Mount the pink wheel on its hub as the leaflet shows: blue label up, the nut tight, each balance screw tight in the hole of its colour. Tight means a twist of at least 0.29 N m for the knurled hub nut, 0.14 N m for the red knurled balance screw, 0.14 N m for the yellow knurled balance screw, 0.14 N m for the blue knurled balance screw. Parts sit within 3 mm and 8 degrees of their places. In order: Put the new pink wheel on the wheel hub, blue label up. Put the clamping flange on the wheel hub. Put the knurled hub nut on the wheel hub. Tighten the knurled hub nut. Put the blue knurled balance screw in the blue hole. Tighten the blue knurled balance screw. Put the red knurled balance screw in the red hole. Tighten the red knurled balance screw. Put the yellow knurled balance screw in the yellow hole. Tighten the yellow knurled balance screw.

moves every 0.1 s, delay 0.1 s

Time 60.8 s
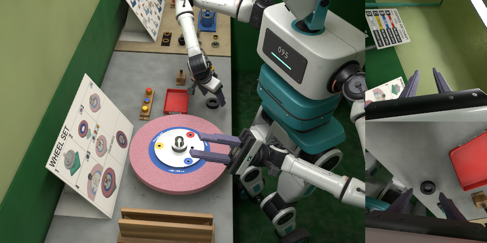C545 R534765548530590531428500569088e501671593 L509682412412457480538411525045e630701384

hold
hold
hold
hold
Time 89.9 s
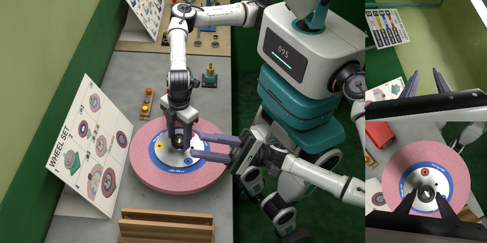C545 R498740465500600499569499428064e500666540 L509682412412457480538411525045e630700384

R500500500500470500460
R500500500500485500500
R500500500500495501460
R499500501500499501490
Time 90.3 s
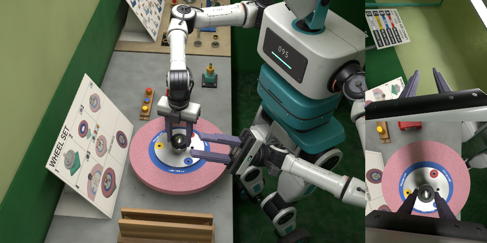C545 R498740465501600499595499468055e500667540 L509682412412457480538411525045e630700384

R499500501500500501490
R499500501501500501490
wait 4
R499500501500519500500e500496499
R499501501500539500500
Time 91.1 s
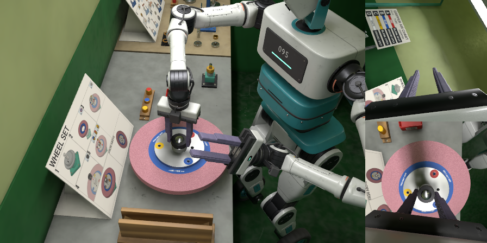C545 R498740465501600499595499469055e499667540 L509682412412457480538411525045e630700384

R500501501501551500500
R500501500501557500500
R500501500500559500500
R500500500500559500500e501495500
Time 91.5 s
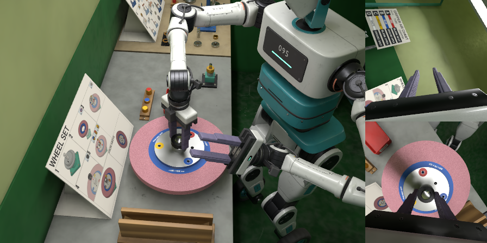C545 R498740465500600499553499415055e500666540 L509682412412457480538411525045e630700384

R500500500500560499500
R500500500500560499500
R500500500500559499500e501494500
R500500500500559499500
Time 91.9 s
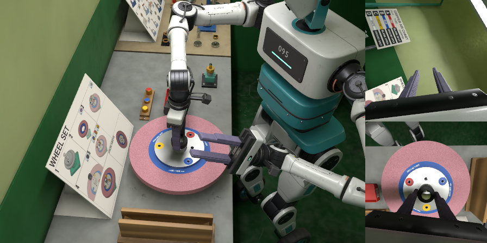C545 R498740465500600499466499406055e500664540 L509682412412457480538411525045e630700384

R500500499500560499500
R500500499500560499500
R500500499500559499500
R499500499500559499500e502493498
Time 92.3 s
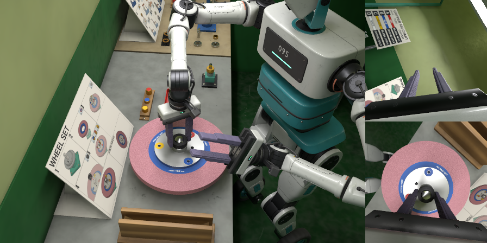C545 R498740465500600500410500457055e500662540 L509682412412457480538411525045e630700384

R499500499500559499500
R499500499499560499500
R499500499499560499500
R499500499499560499500
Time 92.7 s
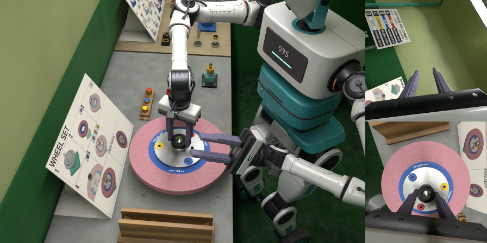C545 R498741465500600500410500543055e501659539 L509682412412457480538411525045e630700384

R499500499499560499500e503490498
R498500499499559499500
R498500499499559500500
R498500500499560500500
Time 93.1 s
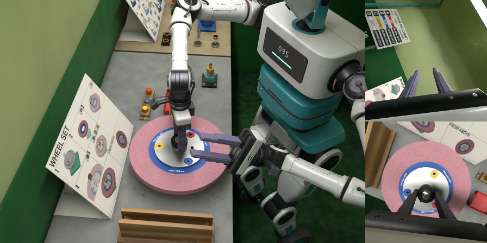C545 R498741465500600500488500599055e503655538 L509682412412457480538411525045e630700384

R498500500499560500500
R498500500499559500500
R498500500499553500500
R498500500500542501510
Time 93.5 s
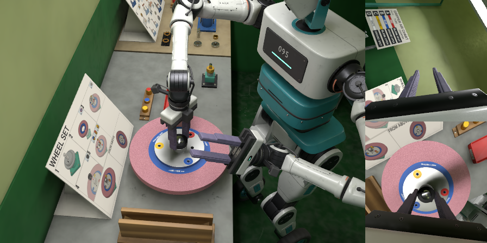C545 R498741465501600500570499571055e504652537 L509682412412457480538411525045e630700384

R499500500500511501509
R499500501500478501500
R499500501499457500500
R500500500500447500500
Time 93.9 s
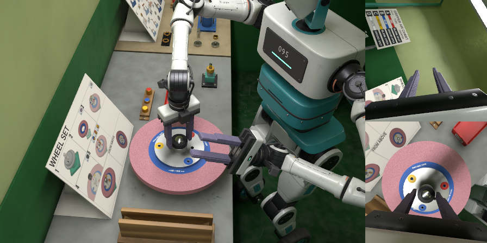C545 R498741465500600500586500550065e504651537 L509682412412457480538411525045e630700384

R500500499500443501500
R500500499500442501500
R500501501500443500500
R500500500500443500500e498505502
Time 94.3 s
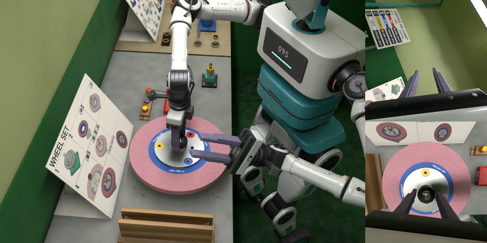C545 R498741465500600500514500599064e502655538 L509682412412457480538411525045e630700384

R500500500500442500500
R500500500500442500500
R499500500500443500500
R500500500500443500500
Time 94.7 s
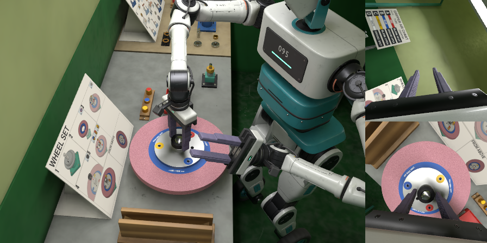C545 R498741465500600500433500574064e501658539 L509682412412457480538411525045e630700384

R500500500499443500500
R500500500499443500500
R500500500500443501500
R501500500500442501500e500501499
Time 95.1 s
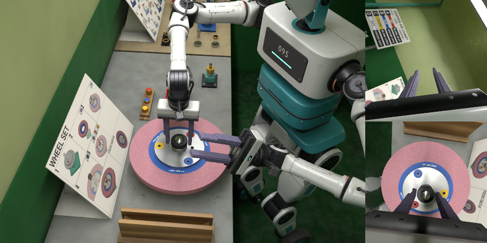C545 R497741465500600499400500498064e500661540 L509682412412457480538411525045e630700384

R500500500500442500500
R500500500500443500500
R500500500500443500500
R500501500500443500500
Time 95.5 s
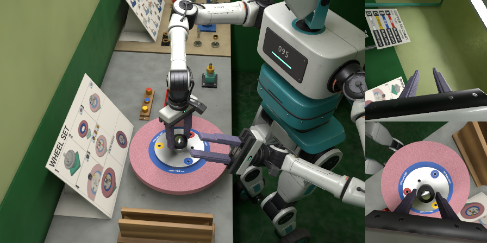C545 R498741465500600499429500429064e500663540 L509682412412457480538411525045e630700384

R500500499500443501500
R500500500500442501500
R500500500501442500500
R500500500501445500460
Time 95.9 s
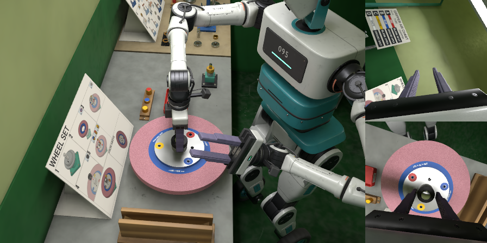C545 R498741465500600499519499402064e500665540 L509682412412457480538411525045e630700384

R500500500500456500460e500500500
R500500500500469500460
R500500500500484501460
R500500500500495501490
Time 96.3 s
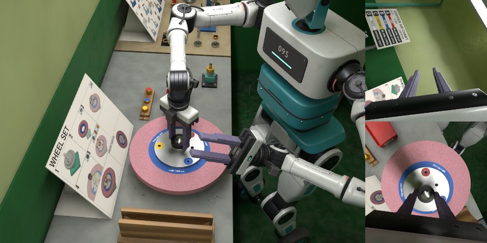C545 R498741465501600500575499434055e500666540 L509682412412457480538411525045e630700384

R500500500500500500490
R500500500500501500490
hold
hold
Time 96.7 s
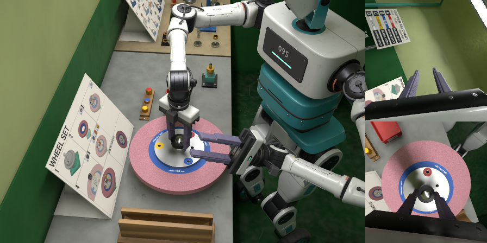C545 R498741465500600499578499437055e500666540 L509682412412457480538411525045e630700384

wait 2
R500500500500517500500
R500500500500535500500
R500500500500545500500
R500500500500551500500
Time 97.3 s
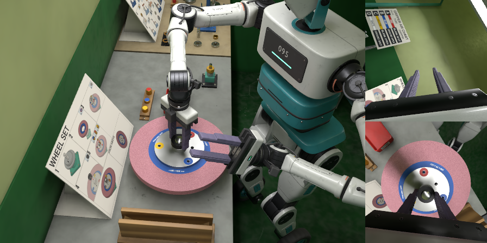C545 R498741465500600499566499425055e500666540 L509682412412457480538411525045e630700384

R500500500500554500500
R500500500500554500500e501494500
R500500500500554499500
R500500500500554499500
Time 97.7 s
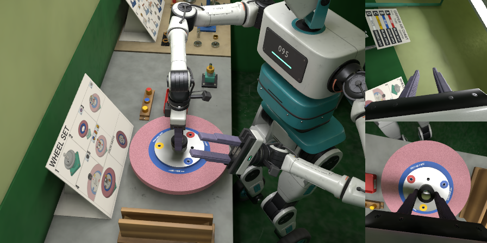C545 R498741465500600499495499400055e500664540 L509682412412457480538411525045e630700384

R500500500500554500500
R500500499500554500500
R500500499500554500500e502493498
R500500499500554499500
